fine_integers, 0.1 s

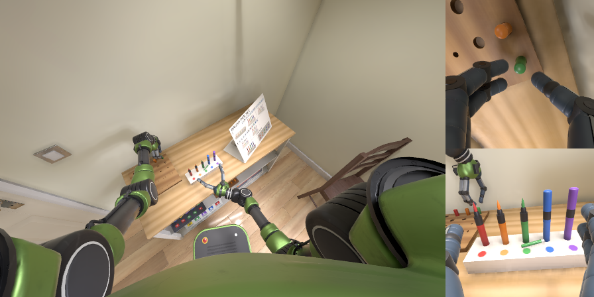R 457 10 132, 89 46 0, 46 -89 0, 126, tips 0 -75 145, 12 74 147, -12 74 147. L 677 335 72, -8 1 -100, 100 -5 -8, 26, tips 0 22 145, 12 -21 147, -12 -21 146. Base. Camera 103 -10 939, 53 -8 -84, -15 -99 0
45677,950,13243,-19515,-4799,-19522,12610,0,-7486,14542,1151,7418,14661,-1152,7380,14667,67733,33500,7191,-22271,-21258,810,2562,0,2177,14530,1152,-2078,14715,-1152,-2111,14626,0,0,0

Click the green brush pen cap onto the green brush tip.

45690,949,13229,-19508,-4788,-19521,12610,0,-7514,14531,1152,7417,14664,-1151,7417,14653,67785,33467,6787,-22272,-21256,814,2568,0,2198,14510,1152,-2016,14708,-1152,-2069,14673,-6,-16,-4
